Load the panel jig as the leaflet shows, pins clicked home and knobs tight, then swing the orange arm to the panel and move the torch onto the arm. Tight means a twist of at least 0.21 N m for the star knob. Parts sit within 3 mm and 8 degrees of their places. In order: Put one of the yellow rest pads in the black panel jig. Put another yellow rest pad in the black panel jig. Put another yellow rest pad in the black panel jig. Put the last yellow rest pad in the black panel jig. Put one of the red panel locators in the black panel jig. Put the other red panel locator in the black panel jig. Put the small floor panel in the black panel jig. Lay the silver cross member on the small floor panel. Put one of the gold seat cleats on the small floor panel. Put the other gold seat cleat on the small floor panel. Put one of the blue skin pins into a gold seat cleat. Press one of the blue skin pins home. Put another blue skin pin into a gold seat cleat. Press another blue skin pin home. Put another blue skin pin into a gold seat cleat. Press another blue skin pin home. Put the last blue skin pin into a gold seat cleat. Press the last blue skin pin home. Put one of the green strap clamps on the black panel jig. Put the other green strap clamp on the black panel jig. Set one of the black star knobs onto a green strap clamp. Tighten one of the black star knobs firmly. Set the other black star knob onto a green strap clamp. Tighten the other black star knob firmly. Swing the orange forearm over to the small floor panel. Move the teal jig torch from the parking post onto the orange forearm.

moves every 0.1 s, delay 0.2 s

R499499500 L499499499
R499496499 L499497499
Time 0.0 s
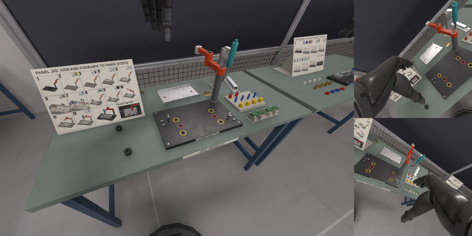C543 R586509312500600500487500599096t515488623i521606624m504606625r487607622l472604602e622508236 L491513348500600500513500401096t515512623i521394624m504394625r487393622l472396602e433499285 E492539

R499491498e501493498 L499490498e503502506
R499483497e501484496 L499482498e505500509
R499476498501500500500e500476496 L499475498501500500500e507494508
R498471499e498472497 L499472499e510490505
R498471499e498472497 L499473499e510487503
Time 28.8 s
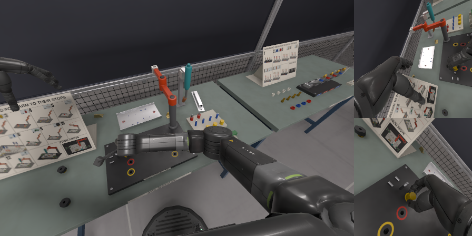C547 R437641327498600500437499578016t515531624i523562626m506562625r490543556l478542551e533593311 L392558331500600500455500411096t515512623i521394624m504394625r487393622l472396602e363551247 E491547

hold
hold
hold
hold
hold
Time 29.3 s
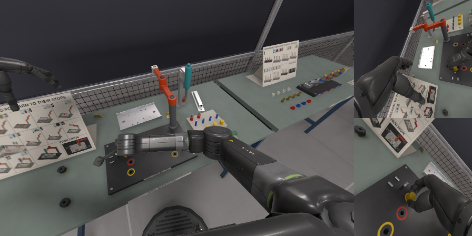C547 R437641327498600500437499578016t515531624i523562626m506562625r490543556l478542551e533593311 L392558331500600500455500411096t515512623i521394624m504394625r487393622l472396602e363551247 E491547

R502499499t502515495i499491497m500494498
Rt501505499i500497499m500498499
Rt500499500i500501500m500501500
Rt500499500i499501500m500501500
Rt500498500i499502500m500502500
Rt500498500i500502500m500502500
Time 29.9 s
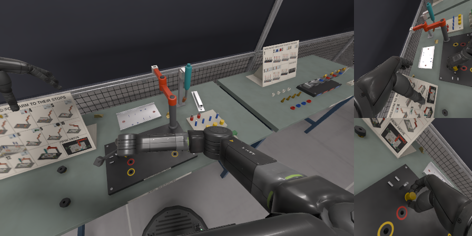C547 R437641327498600500437499578020t515529625i524564626m506563626r490543556l478542551e534593311 L392558331500600500455500411096t515512623i521394624m504394625r487393622l472396602e363551247 E491547

Rt500496500i500504500m500505500r500499501l500499501
Rt500497500r500499502l500500503
R501499500m500502500r500498506l500499504
Rr500499504l501497504
Rt500498500i500501500m500502500l501498505
R501497499i500502500m500503500r500500502
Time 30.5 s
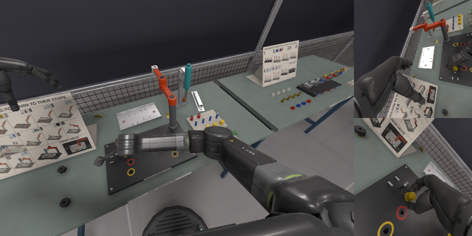C547 R437641327498600500437499578028t515525624i523568626m506568626r490541560l478541554e534593311 L392558331500600500455500411096t515512623i521394624m504394625r487393622l472396602e363551247 E491547

R501493499t500498500
R501486499r500500502l500500502e498488507
R503480500r500500502e501480512
R515481502500498500500m500499500r500500502e513482513
R528488505500495500500r500500502e528491511
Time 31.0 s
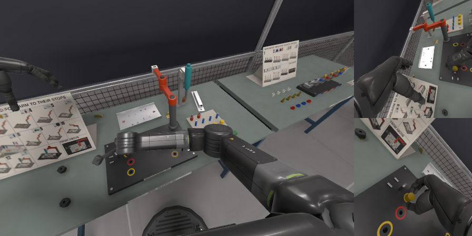C547 R437638327498600500437499578032t515523624i523570626m507571626r490541563l478539559e533591312 L392558331500600500455500411096t515512623i521394624m504394625r487393622l472396602e363551247 E491547

R542497509500493500500r500500502l501500500e543496509
R549503512500492500500e550497507
R553501514500493500500e554494505
R553497515499493500500
R552494516500493499500
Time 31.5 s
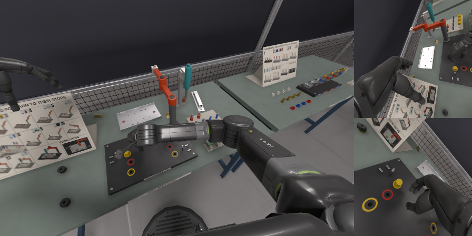C547 R454635331498600501430498571032t515523624i523570626m506570626r490541566l479539560e550586317 L392558331500600500455500411096t515512623i521394624m504394625r487393622l472396602e363551247 E491547

R552493517500494499500
R552494517500495500500
R553494519499494500500e549481491
R552494520499492500500e545478490
R552493521500491499500e542477488
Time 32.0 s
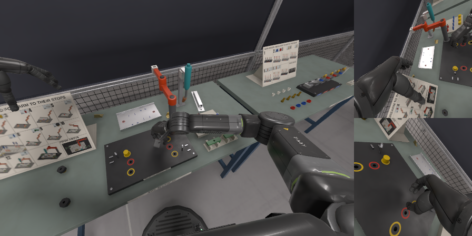C547 R481633339499600500423499564032t515523624i523570626m506570626r490541566l479539560e577581316 L391558331500600500455500411096t515512623i521394624m504394625r487393622l472396602e363551247 E491547

R550494520500492499500e537480486
R551493522500493500500
R551493522500493500500
R550493521500493500500
R551493522500493500500
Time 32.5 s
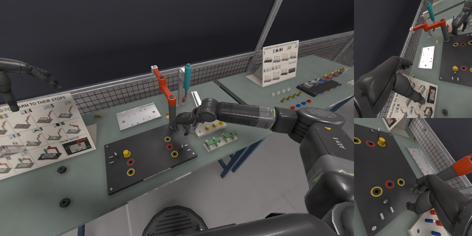C547 R506630351499600500415499552032t515523624i523570626m506570626r490541566l479539560e597570309 L391558331500600500455500411096t515512623i521394624m504394625r487393622l472396602e362551247 E491547

R550493521500493500500
R548494520500493499500
R545494519500493499500
R538496516500494500500
R532498513500495500500
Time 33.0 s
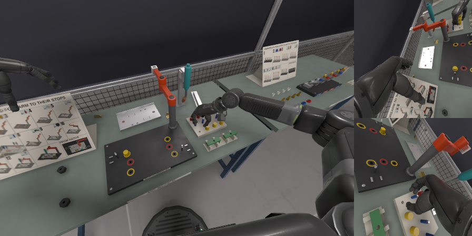C547 R531627361500600500409500542032t515523624i523570626m506570626r490541566l479539560e609566301 L391558331500600500455500411096t515512623i521394624m504394625r487393622l472396602e362551247 E491547

R521505508
R510510503
R503508501
R501503500
hold
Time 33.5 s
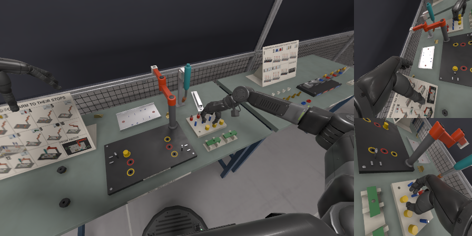C547 R543629366500600500407500536032t515523624i523570626m506570626r490541566l479539560e610567298 L391558331500600500455500411096t515512623i521394624m504394625r487393622l472396602e362551247 E491547

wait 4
R500499499
hold
hold
R499507498e498499503
R499516498
R500522498
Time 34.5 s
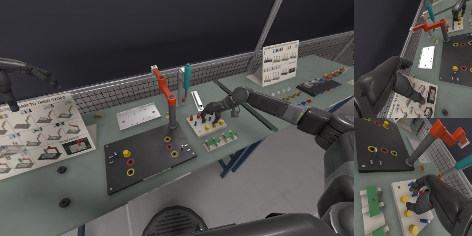C547 R543630367500600500407500536032t515523624i523570626m506570626r490541566l479539560e610567299 L391558331500600500455500411096t515512623i521394624m504394625r487393622l472396602e362551247 E491547

R501522499
R500518499
R500513499
R500507499
hold
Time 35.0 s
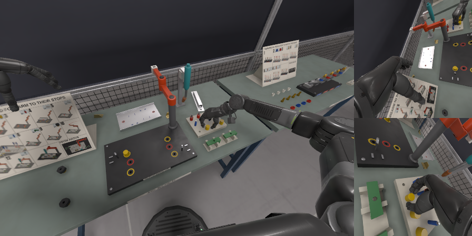C547 R542640366500600500407500536032t515523624i523570626m506570626r490541566l479539560e609570299 L391558331500600500455500411096t515512623i521394624m504394625r487393622l472396602e362551247 E491547

hold
Rt500503500i500495500m500496500
Rt500505500i500493500m500494500
Rt500505500i500493500m500494500
Rt500505500i500493500m500494500
Rt500505500i500493500m500494500
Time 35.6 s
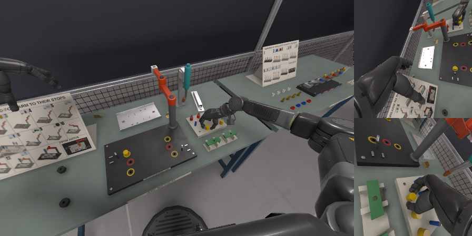C547 R542641366500600500407500536026t515526624i523566626m506567626r490541566l479539560e608571299 L391558331500600500455500411096t515512623i521394624m504394625r487393622l472396602e362551247 E491547

Rt500499500i500493500m500494500
Rt501505498i500496498m500497498
Rt501514496i499494497m499495497r500500498l500500498
Rt502522493i498492496m499493495r500500497
Rt502522493m499492496l501500497
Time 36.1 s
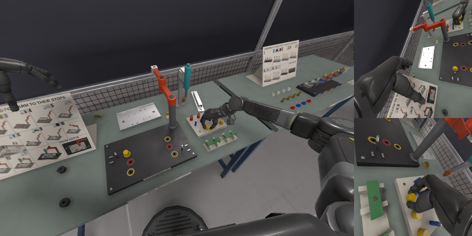C547 R542641366500600500407500536018t515527625i524559626m507561626r490541566l479539560e608571299 L391558331500600500455500411096t515512623i521394624m504394625r487393622l472396602e362551247 E491547

Ri498490496m500491496r500500497
Ri498489496r500500497l501501497
hold
Rt502520494r500500497l500500498
Rl500500498
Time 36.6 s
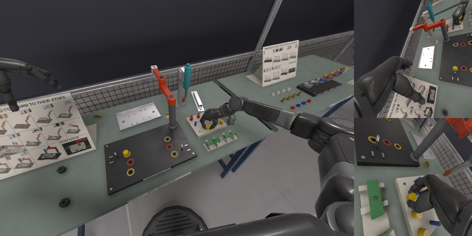C547 R542641366500600500407500536015t515530624i523560625m506561625r490541562l479539556e608571299 L391558331500600500455500411096t515512623i521394624m504394625r487393622l472396602e362551247 E491547

hold
R501497499r500501498l500501498
R501495499
R500488499
R500479498r499501498l500501499
R492474494
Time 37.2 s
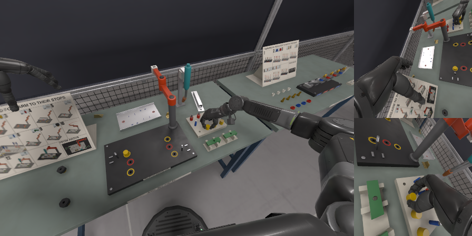C547 R542640366500600500407500536015t515530624i523560625m506561625r490541557l479541552e608571299 L391558331500600500455500411096t515512623i521394624m504394625r487393622l472396602e362551247 E491547

R480475486
R466481479500499500500
R459486474e494493508
R455491471e491495510
R454492470e488497512
